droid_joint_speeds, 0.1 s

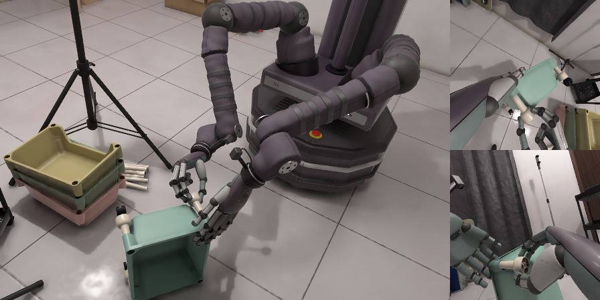R joints 17 72 22 92 -23 -59 18, 792 -60 304, 64 65 -41, 76 -42 50, 27, tips 14 22 139, 23 64 140, 5 65 140, -9 37 57, -23 36 52. L joints 8 71 34 64 -44 31 88, 797 -41 341, -3 -87 -49, -67 -35 65, 31, tips 62 -118 82, 27 -159 110, 4 -169 117, -18 -162 110, -41 -136 96. Torso joints 6. Camera 1334 326 1024, -67 -38 -63, -57 82 11

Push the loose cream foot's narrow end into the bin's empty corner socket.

[0.02, 0.01, -0.01, 0.00, -0.03, -0.01, 0.01, 0.89, 0.000, 0.000, 0.000, 0.000, 0.000, 0.000, 0.000, 0.000, 0.000, 0.000, 0.000, 0.000, 0.000, 0.000, 0.000, 0.03, 0.00, 0.02, -0.02, 0.01, 0.02, -0.04, 0.75, 0.000, 0.000, 0.000, 0.000, 0.000, 0.000, 0.003, -0.010, -0.009, 0.000, 0.000, 0.000, 0.000, 0.000, 0.000, 0.000]
